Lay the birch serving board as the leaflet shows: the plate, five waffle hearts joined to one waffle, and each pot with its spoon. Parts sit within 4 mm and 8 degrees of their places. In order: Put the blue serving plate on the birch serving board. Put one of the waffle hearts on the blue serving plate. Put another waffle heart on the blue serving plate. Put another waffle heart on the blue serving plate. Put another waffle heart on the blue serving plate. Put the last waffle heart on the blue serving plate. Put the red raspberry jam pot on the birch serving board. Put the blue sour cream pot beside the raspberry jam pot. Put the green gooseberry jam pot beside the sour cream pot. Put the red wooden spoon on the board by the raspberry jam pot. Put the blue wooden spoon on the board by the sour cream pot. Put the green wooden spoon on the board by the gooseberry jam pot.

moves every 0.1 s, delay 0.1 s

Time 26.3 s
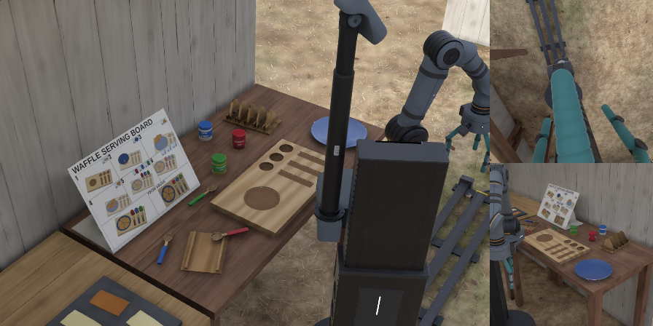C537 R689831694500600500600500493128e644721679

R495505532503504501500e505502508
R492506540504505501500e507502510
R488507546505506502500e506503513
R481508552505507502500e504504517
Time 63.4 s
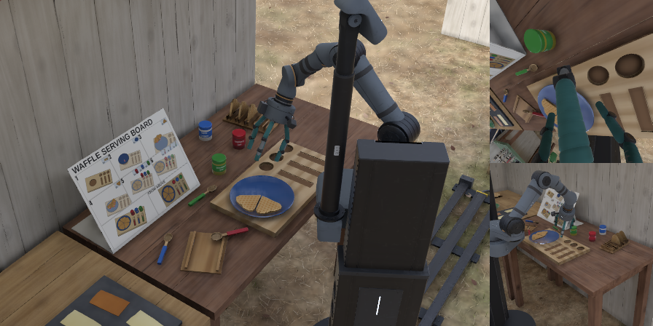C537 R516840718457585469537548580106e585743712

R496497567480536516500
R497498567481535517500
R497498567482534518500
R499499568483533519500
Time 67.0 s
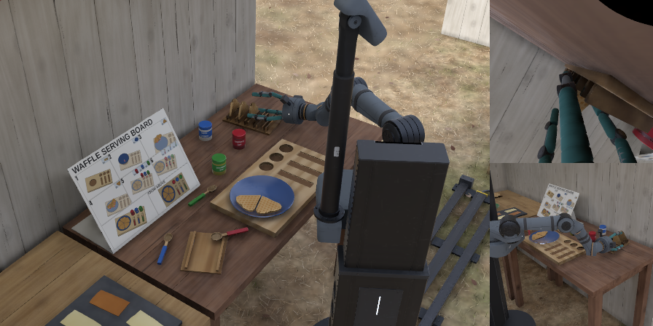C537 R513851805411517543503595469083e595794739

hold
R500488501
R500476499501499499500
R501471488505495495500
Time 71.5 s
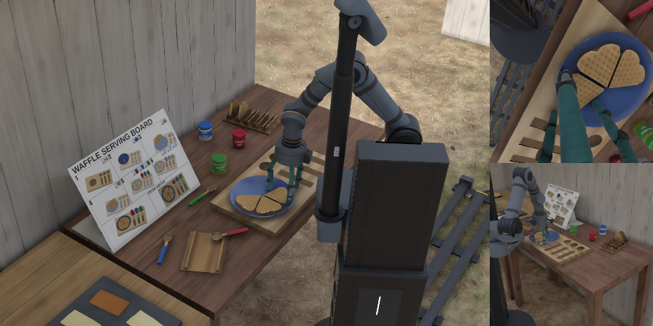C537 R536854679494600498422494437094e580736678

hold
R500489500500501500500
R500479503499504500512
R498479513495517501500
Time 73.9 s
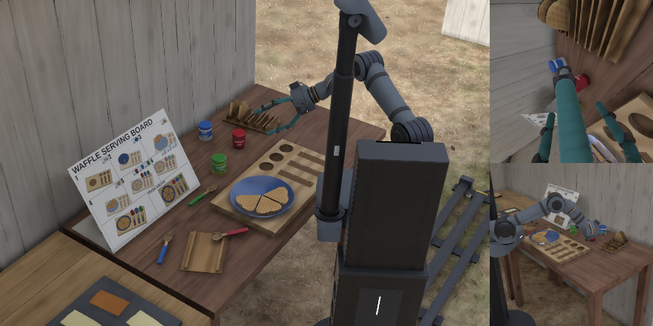C537 R518839772409542502540585533106e602766732

R488506559472534519500
R489509559474531520500
R490511555477528520500
R492511543482523516500
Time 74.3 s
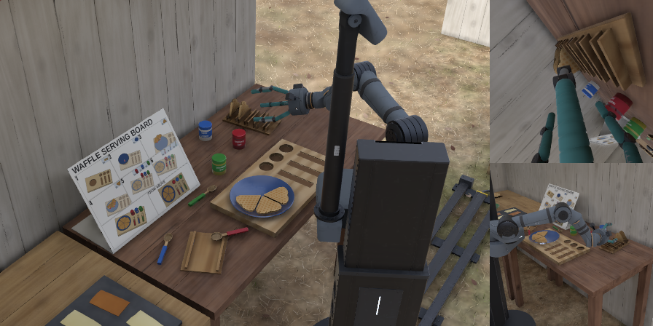C537 R514842797408521531516597482106e597781739

R494509529488516511500
R496505514495509505500
hold
R498500498500501500500
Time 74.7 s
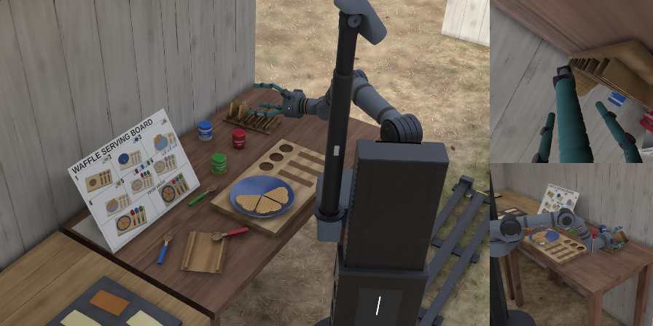C537 R512844805411516543502595469106e594786740

hold
hold
hold
hold
R489507504
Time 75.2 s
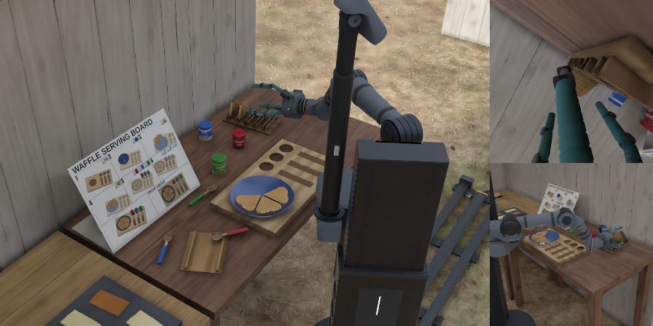C537 R512844805411516543502595469106e593786740

R480513510500500499500
R475514511
R479509510500500499500
R490505507
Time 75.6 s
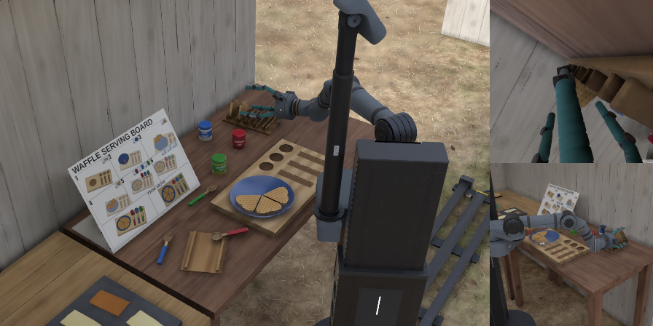C537 R503849809411517543503595469106e587793741

R501504505500500500482
R505505503
R504504502
R502502501
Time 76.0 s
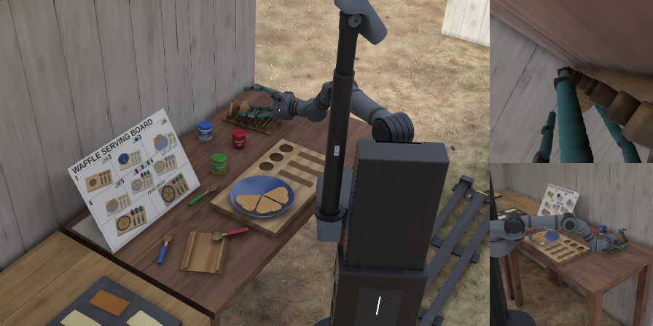C537 R504851811411517542503595469094e587796742

hold
hold
R500501500500501500494
hold
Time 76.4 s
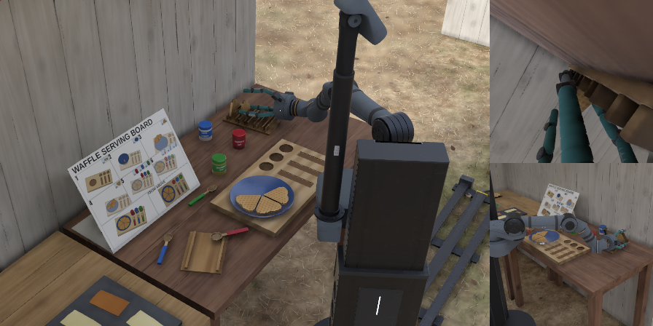C537 R505851811411517543503595469088e587796742

hold
hold
hold
hold
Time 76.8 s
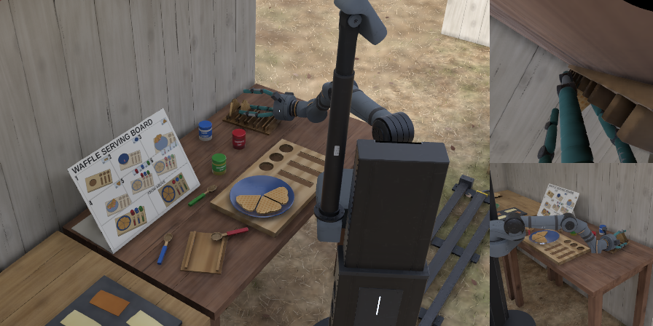C537 R505851811411517543503595469083e587796742

hold
R500487500
R500476498499499500500
R501472488494496500500
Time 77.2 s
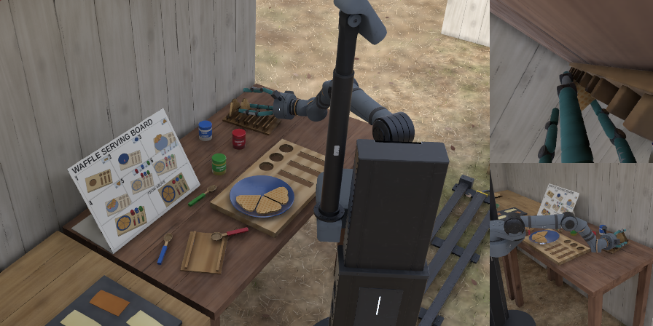C537 R504846811411517543503595469082e588791742

R503477474486493500500
R504482457476490499500
R506488442468488497500
R506493434465488493500
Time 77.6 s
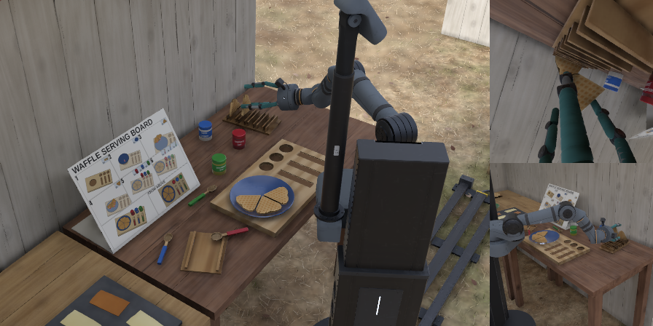C537 R506838794408530524510580441082e591773740

R507497433465489489500
R507500432466490485500
R509502432469492481500
R509503432473494476500
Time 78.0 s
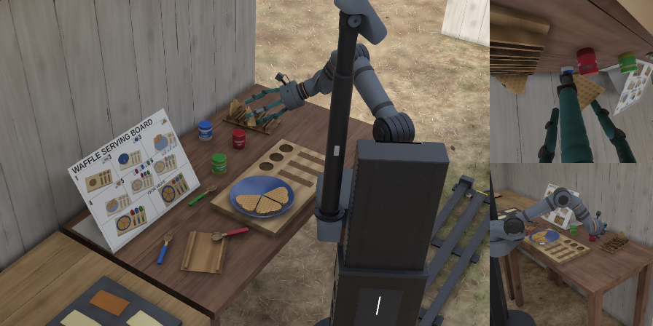C537 R510837765415552494531540414082e590756734

R509504433477496473500
R510506434482498471500
R510507435487499470500
R510508437492499469500
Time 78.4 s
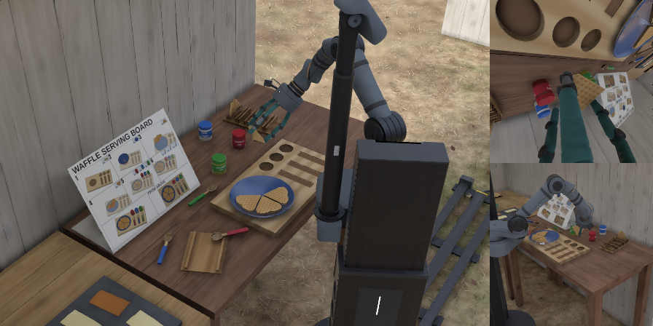C537 R514839738442577475540500408082e581741721

R510509439497500469500
R510510442502500471500
R510510446506500474500
R510512450510499477500
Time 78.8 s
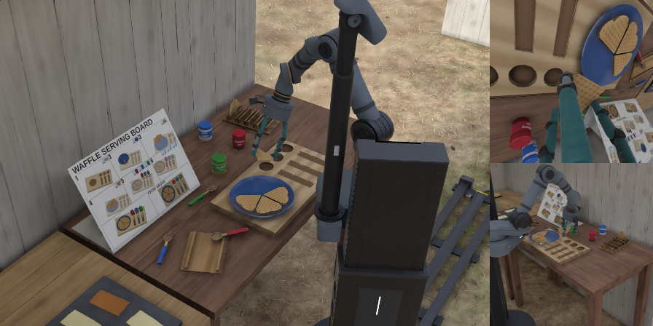C537 R518843713477594477536486408082e568732704

R508514454512498479500
R506513463511498484500
R504511474509498488500
R503506487
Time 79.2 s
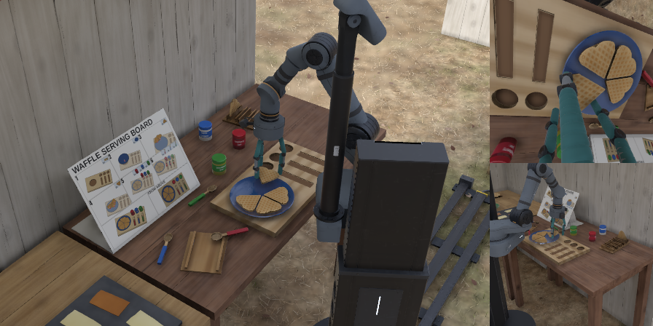C537 R521849698500600492535492407082e556729689

R501502495
hold
hold
R499501500
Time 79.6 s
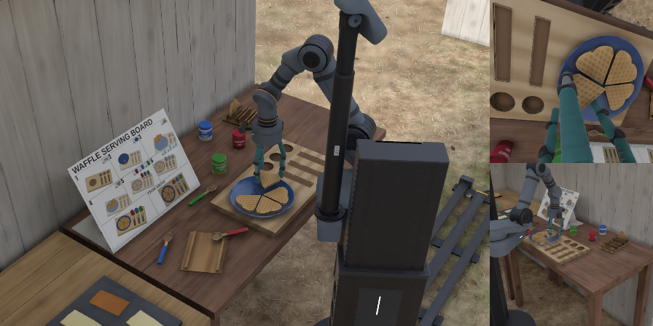C537 R521849697502600493535492407082e554729688

R498507500500499499500
R498513500501499499500
R498514500501499499500
R499511500
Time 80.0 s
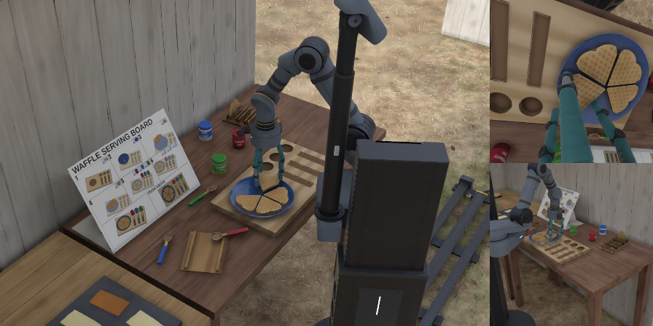C537 R521853697503600493536493407082e550732688

hold
R500502501500500500512
hold
hold
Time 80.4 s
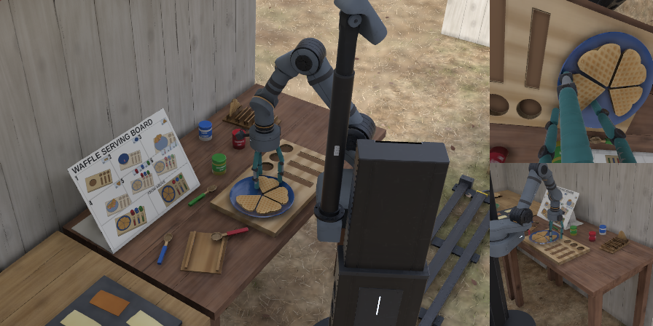C537 R520855697504600493536492407087e549733689

R501500500
hold
hold
hold
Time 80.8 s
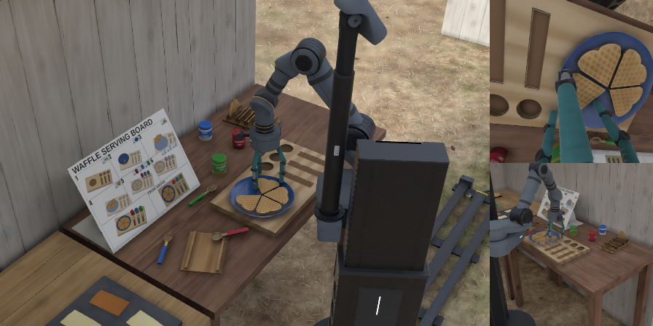C537 R521855697504600493536492407094e549733689

R500489500
R499478503500500501512
R497472517497502506500
R495472533494504512500
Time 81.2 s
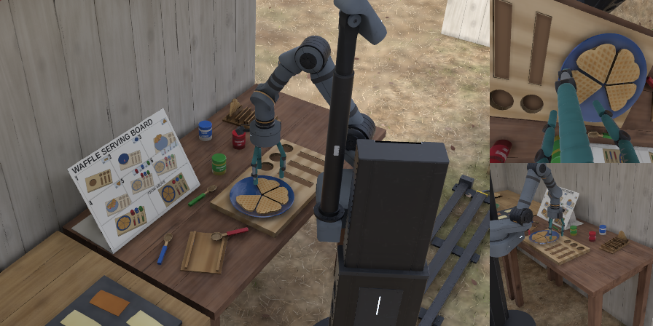C537 R520847699500600492536493407099e555729689

R492476549491505517500
R490480558491504520500
R489485561493502522500
R489488563496501525500
